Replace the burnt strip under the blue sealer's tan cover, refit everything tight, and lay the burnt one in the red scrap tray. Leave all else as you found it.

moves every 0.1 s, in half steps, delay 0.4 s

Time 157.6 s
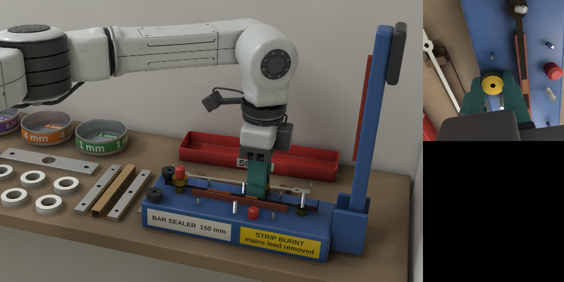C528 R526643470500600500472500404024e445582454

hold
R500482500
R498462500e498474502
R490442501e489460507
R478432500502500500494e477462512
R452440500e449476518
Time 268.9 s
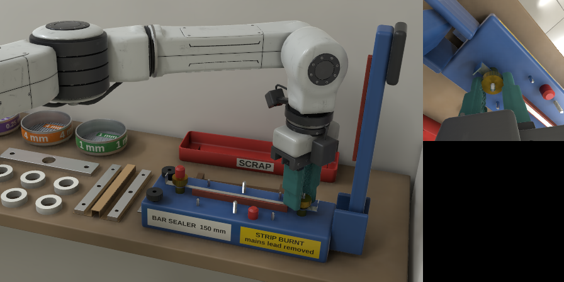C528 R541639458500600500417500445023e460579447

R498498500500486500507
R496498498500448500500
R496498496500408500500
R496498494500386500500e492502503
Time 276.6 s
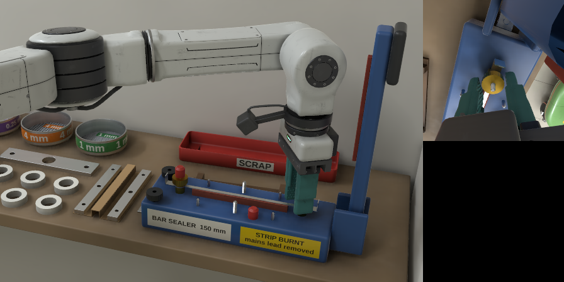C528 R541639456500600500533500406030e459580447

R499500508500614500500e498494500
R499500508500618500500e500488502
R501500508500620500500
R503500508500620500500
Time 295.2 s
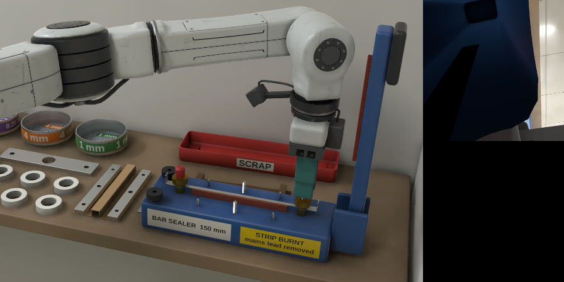C528 R542634456500600500472500404015e461578446

R500512500
R500518500
R500522500
R498524500
hold
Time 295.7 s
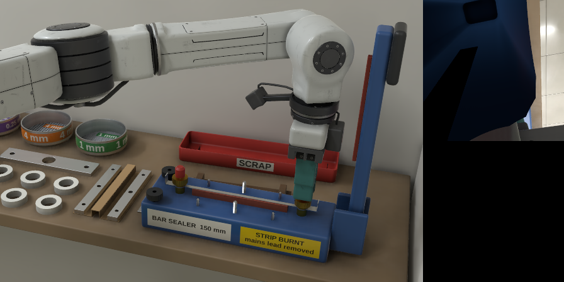C528 R542635456500600500472500404015e461579446

hold
R498516500e500502500
R498510500e500498500
R500504500
R500498500
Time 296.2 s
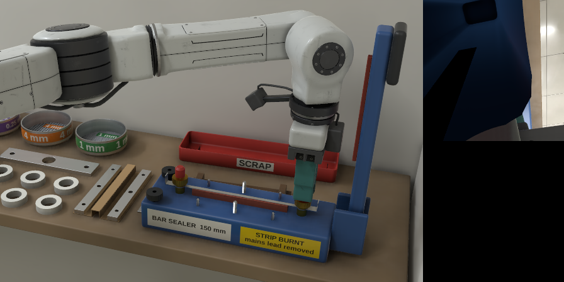C528 R542635456500600500472500404015e461579446

hold
hold
R500498500500500500511
hold
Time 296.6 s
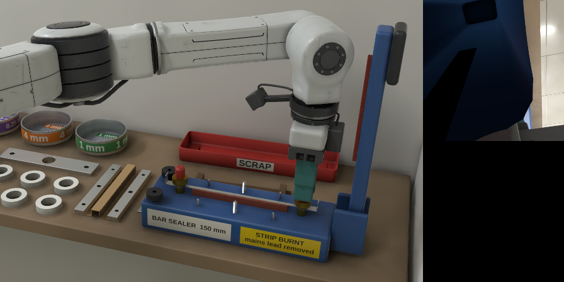C528 R542635456500600500472500404015e461578446

hold
hold
hold
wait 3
R498482500
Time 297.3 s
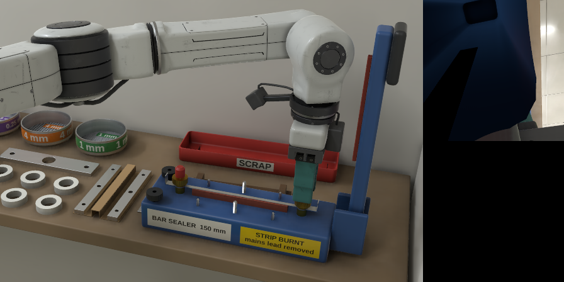C528 R542635456500600500472500404026e461578446

R496464500500498500497
R482456506500490500500
R465462513500480500500
R438476525500470500500
R416490533500462500500e417500541
R405498536500454500500e407504540
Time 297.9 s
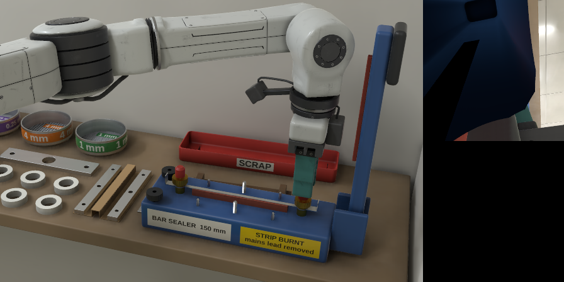C528 R542631456500600500473500404026e460576446

R403498536500448500500e407506534
R405498536498444500500e408508526
R403502538498442502500
R403500538500440500500
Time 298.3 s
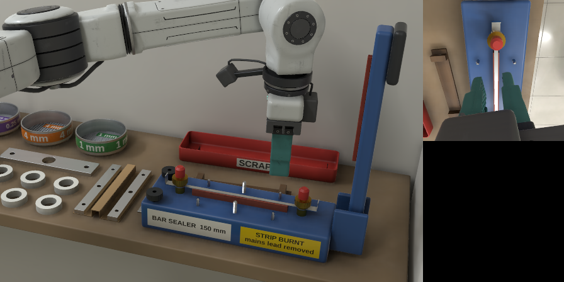C528 R530626461500600500493500400023e448575453

R403502536500440500500
R403498536498440500500e410508506
R405498536498442502500e416502501
R405502538500444502500e419508497
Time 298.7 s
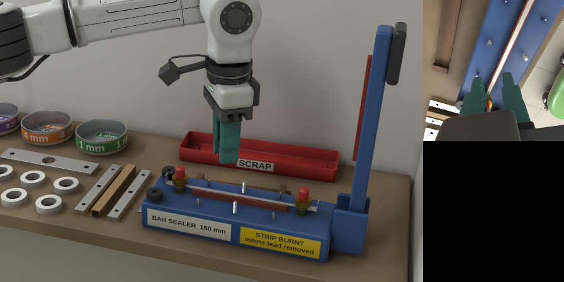C528 R510625469500600500533500406023e428577459

R405506536500446500500e419510493
R409520536500450500500
R418534531500456500500
R442556523500464500500
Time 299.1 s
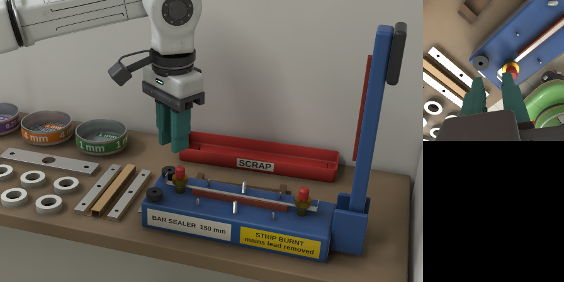C528 R489626477500600500570500429023e409579460

R465568513500472500500
R484562505500484502500e489530491
R494544502e500518496
R500524500e500508498
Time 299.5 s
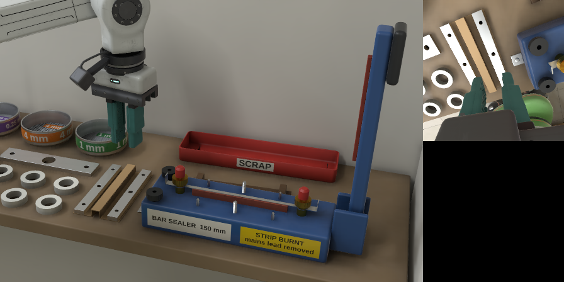C528 R470630485500600500591500459023e392583458

R502508498500500500500
hold
hold
hold
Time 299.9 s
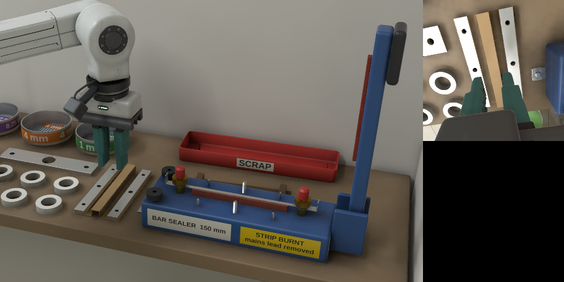C528 R465642487500600500596500472023e389590456

hold
R500520502
R500538502
R500548500
R500542500
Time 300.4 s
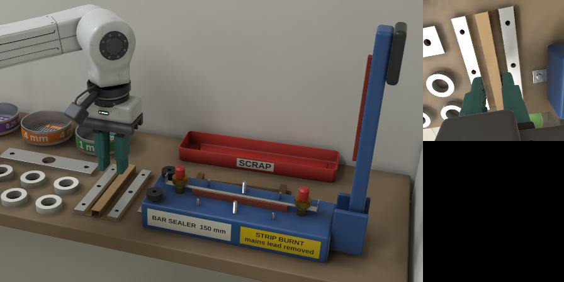C528 R465643487500600500596500472023e389590456

R498526500
hold
hold
R500498500500500500477
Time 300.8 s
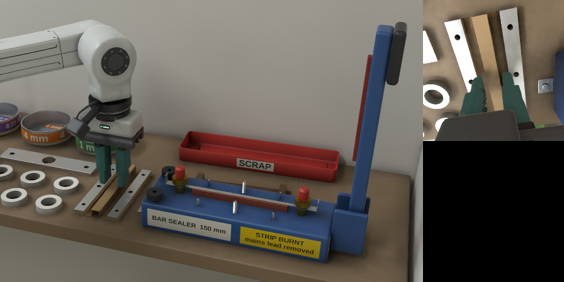C528 R465651487500600500596500472023e389594455

hold
hold
hold
hold
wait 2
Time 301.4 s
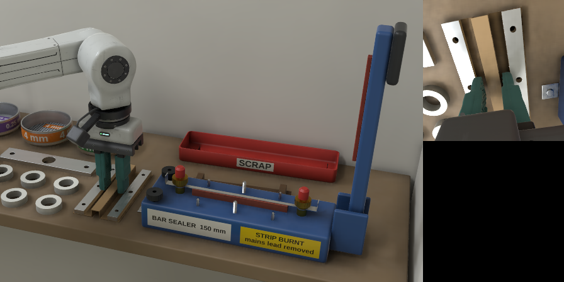C528 R465653487500600500596500472023e389596455

hold
R502484500
R502468500
R500450500
R500438500e497464508
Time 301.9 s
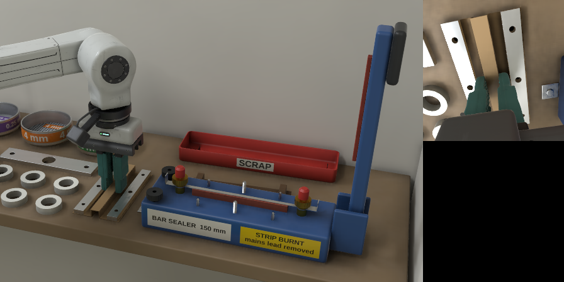C528 R465653487500600500596500472015e389596455

R500430500e495458508
R502430498e499460508
R508436495500510500500
R517446493500522500500
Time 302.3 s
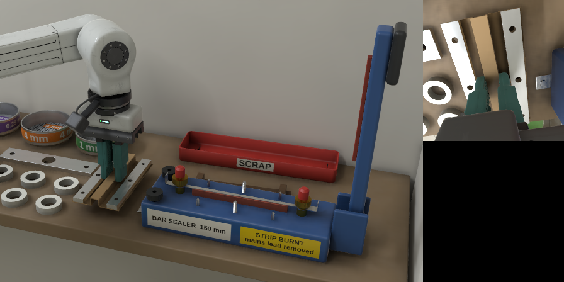C528 R465646487500600500596500472015e389593455

R535460485500532500500
R548474480500538500500
R560486473500544500500
R562494473500548500500
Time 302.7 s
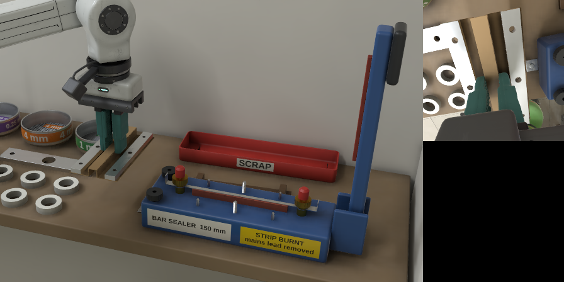C528 R466632486500600500594500467015e389585457

R564498473500552500500e553488508
R564498473500554500500e551486506
R564498473500556500500
R564500471500556500500
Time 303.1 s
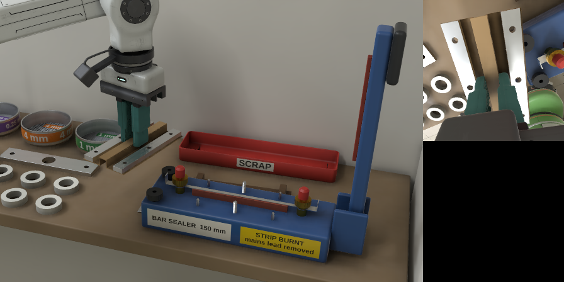C528 R477627482500600500581500441015e397582459

R564498471500556500500
R562498471500556500500
R562498473500554498500
R564498473500552498500e560488495
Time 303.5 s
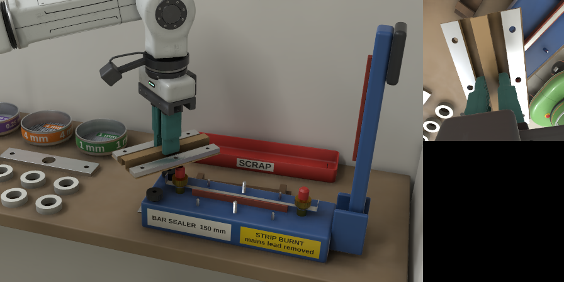C528 R490627476500600500551500414015e409579460

R564500473500550500500e562484493
R562502473502546500500
R552512478502540500500
R541522483500532500500
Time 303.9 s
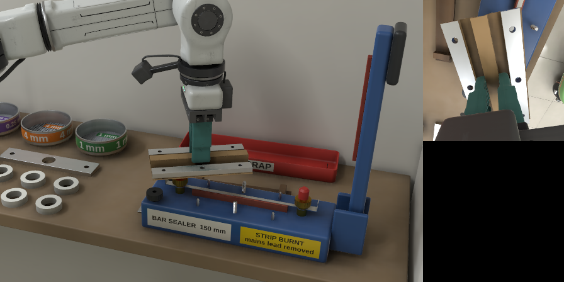C528 R504627470500600500512500401015e421579460

R525530488500520500500
R511528493500512498500
R502516500
R498504500500502500500
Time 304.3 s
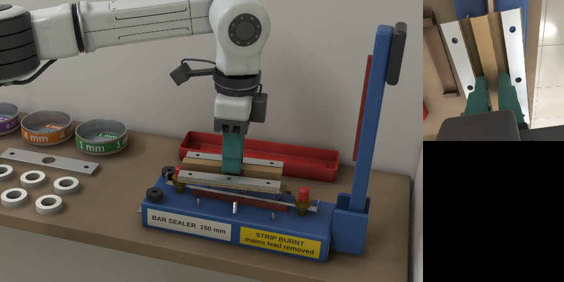C528 R516629465500600500480500402015e433577458

hold
R500498500
hold
hold
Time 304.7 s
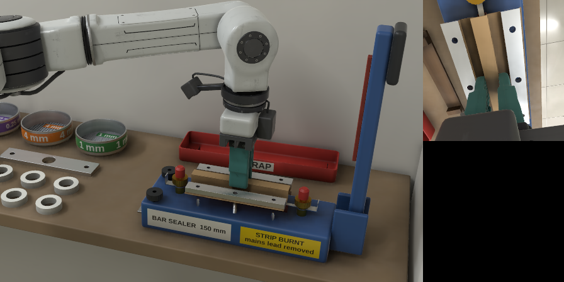C528 R518634464500600500472500404015e436580457

R502500498
R502504498
R500508500
R500510500
R500510500
R500510500
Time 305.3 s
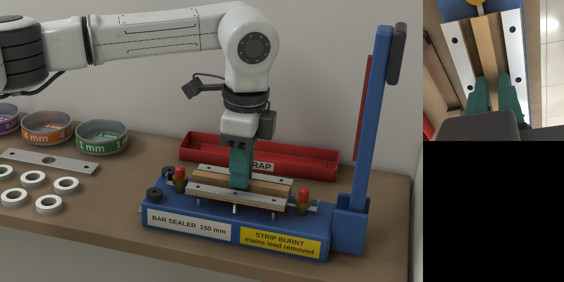C528 R519634463500600500472500404015e436580457

R500510500
R500510500
R500510498
R500510500
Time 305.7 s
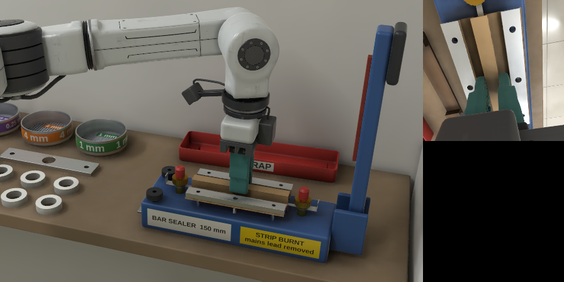C528 R519637463500600500472500404015e436582457

R500508500
R500506500
hold
hold
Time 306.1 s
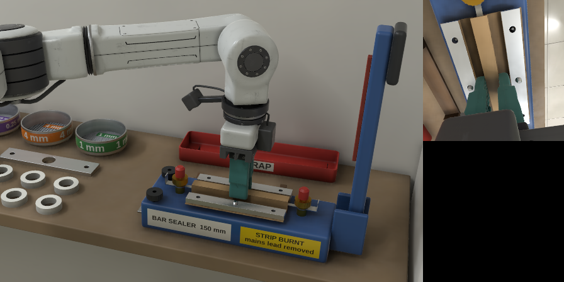C528 R519639463500600500472500404015e436583456

hold
R500500500500500500510
R500500500500500500508
hold
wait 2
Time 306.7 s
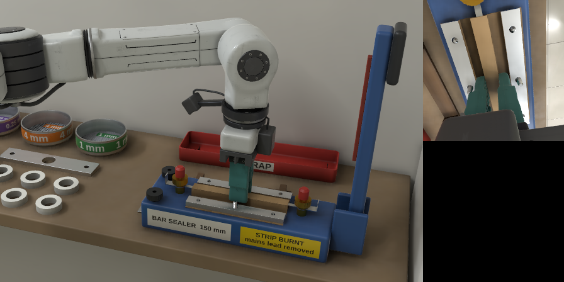C528 R519641463500600500472500404015e436584456

hold
hold
hold
R498480498500498500500
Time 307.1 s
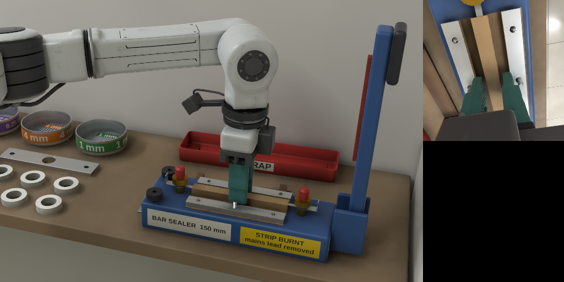C528 R519641464500600500472500404023e436584456

R496458500500490500510e496474504
R481448512500464500500e481472508
R462452523500438500500e467478511
R443468535500414500500e447492513
R433484540500400500500e437502511
R429496542498394500500e435506510
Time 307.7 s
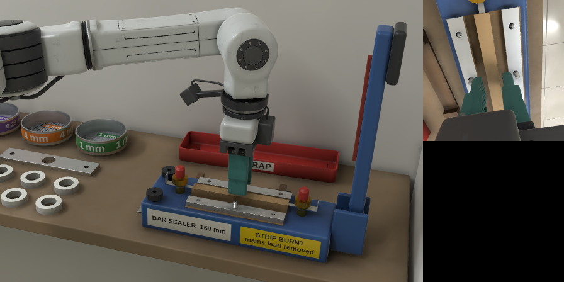C528 R518635464500600500478500402023e436582457

R429500542498394500500
R429508542500398500500
R433514540500406500500
R454524528500428502500e464514499
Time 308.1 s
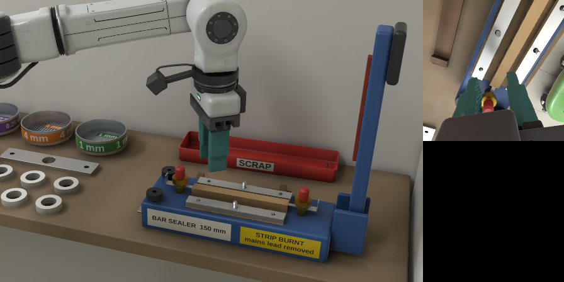C528 R505630471500600500541500409033e426579459

R477530514500454502500
R492522505500478500500
hold
hold
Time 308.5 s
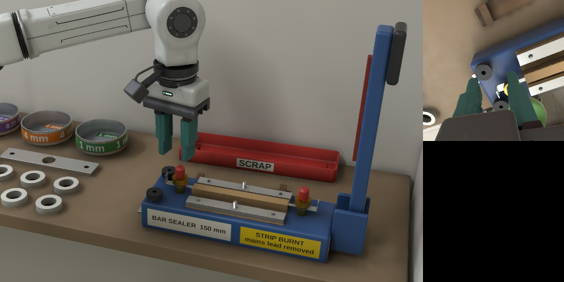C528 R491632480501600500591499458033e413583460

hold
R500512500
R498526500
R498532500
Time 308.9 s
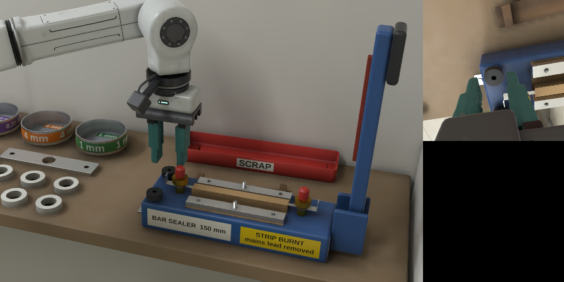C528 R490636481500600500596500472033e410585460

R500526498
R500514498
R500506500
hold
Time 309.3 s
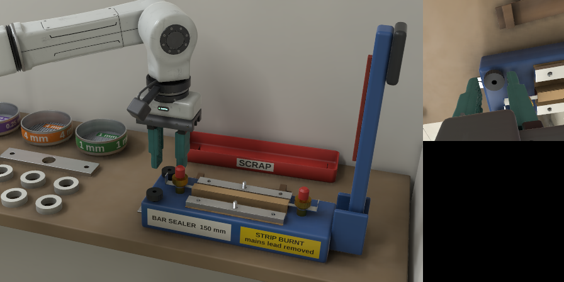C528 R489639481500600500596500472033e410587459

R500500500500500500467
hold
hold
hold
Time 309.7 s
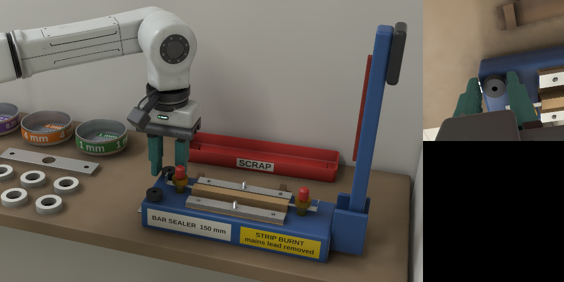C528 R489642481500600500596500472033e410589459

hold
hold
hold
hold
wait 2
